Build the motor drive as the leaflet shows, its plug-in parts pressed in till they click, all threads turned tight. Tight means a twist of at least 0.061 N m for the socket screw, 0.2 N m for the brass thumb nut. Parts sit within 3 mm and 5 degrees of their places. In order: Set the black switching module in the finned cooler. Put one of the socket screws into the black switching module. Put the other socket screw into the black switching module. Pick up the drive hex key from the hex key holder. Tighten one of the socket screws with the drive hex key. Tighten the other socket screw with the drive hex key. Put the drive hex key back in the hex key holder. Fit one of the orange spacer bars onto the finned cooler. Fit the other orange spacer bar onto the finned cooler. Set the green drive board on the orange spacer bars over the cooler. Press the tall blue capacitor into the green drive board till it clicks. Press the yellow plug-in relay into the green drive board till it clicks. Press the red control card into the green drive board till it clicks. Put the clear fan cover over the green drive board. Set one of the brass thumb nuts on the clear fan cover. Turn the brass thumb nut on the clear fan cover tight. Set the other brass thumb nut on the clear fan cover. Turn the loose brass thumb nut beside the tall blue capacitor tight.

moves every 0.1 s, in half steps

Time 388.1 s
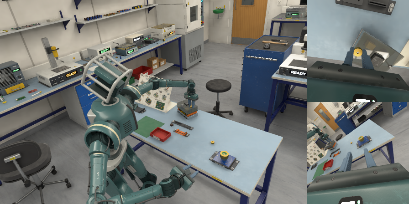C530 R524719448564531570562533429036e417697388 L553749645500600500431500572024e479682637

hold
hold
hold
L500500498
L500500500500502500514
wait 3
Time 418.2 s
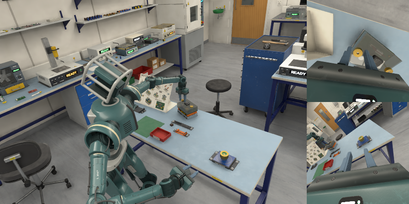C530 R524719447564531570562533429036e417697388 L538750675500600500580500439038e472681642

L500500500500404500500
L500500500502394500500
L500500500502388500500
L500500498500386500500e502494498
L500500500500386500500
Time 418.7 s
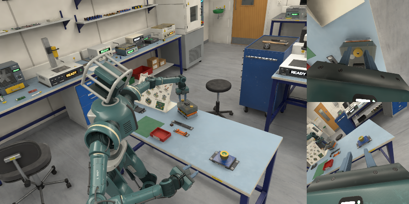C530 R524719447564531570562533429036e417697388 L538750675500600500598500518038e472681641

L500500500500386498500
L500502500502386500500
L500500502502386500500
L500500498500386500500
L498500500500386500500
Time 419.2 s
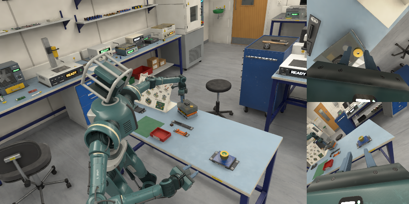C530 R524719447564531570562533429036e417697388 L538750675500600500526500596038e472681641

L500500500500386500500
L500500500502386500500
L500500500502386500500
L500500502500386498500e500492502
L500500500500386498500
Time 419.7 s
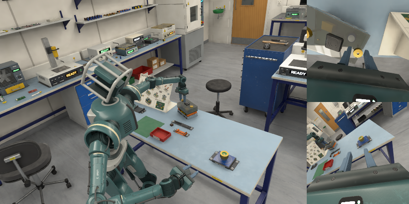C530 R524719447564531570562533429036e417697388 L538750675500600500432500573038e472681641

L500498502502386500500
L500500500500388500500
L500500500500388500500
L500500500500386500500
L500500498502386500500
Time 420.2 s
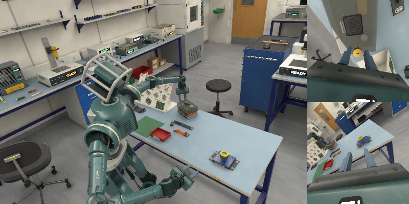C530 R524719447564531570562533429036e417697388 L538750675500600500402500480038e473681641

L500500500502386498500
L500500500502388498500
L500500502500398500500
L500500498500412500500
L500500500500430500500
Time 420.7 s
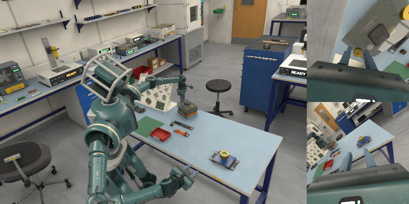C530 R524719447564531570562533429036e417697388 L538750675500600500458500409038e472681641

L500500500500448500500
L500500500500470500500
L500500500500488500483
hold
hold
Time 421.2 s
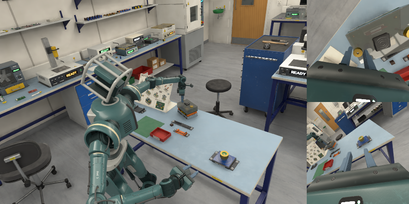C530 R524719447564531570562533429036e417697388 L538750675500600500482500402034e472681641

hold
hold
hold
L500500500500502500493
L500500500500502500504
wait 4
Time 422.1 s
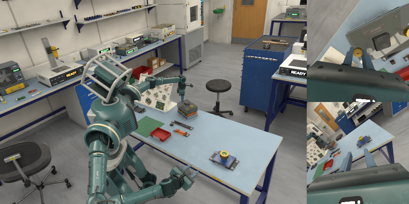C530 R524719447564531570562533429036e417697388 L538750675500600500481500402026e472681641

L500500498500518500500
L500500498500538500500
L500500498500560500500
L500500500500578500500
L500500498500596500500
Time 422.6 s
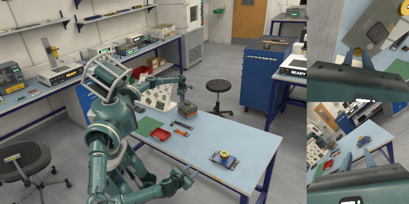C530 R524719447564531570562533429036e417697388 L538750675500600500438500422026e472681641

L500500498498606500500
L500500498498612500500
L500500498498614500500
L500500498500614502500
L500500498500614502500
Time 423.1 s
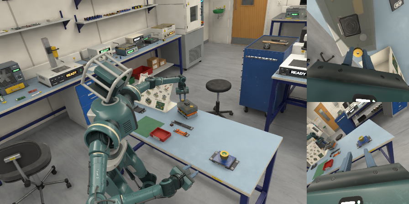C530 R524719448564531570562533429036e417697388 L538750675500600500401500510026e472682641

L500500498498614502500
L500500498498614502500
L500500498500614502500e502494498
L500500498500614500500
L500500498500614500500
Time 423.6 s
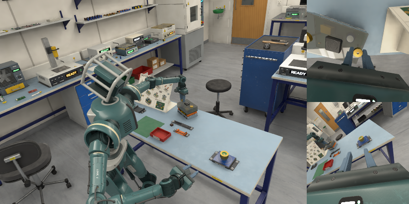C530 R524719448564531570562533429036e417696388 L538750675501600500448500585026e472681641

L500500500500614502500
L500500500500614502500
L500500500500614502500
L500500500498614500500
L500500500498614500500
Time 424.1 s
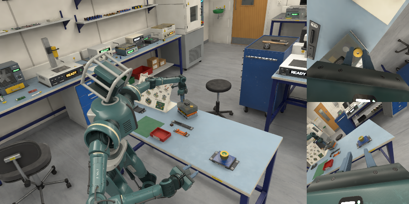C530 R524719447564531570562533429036e417696388 L538750675500600500554500584026e472682641

L500500500498614500500
L500500500500614502500
L500500500500614502500
L500500500500614500500
L500500500498614500500e500494502
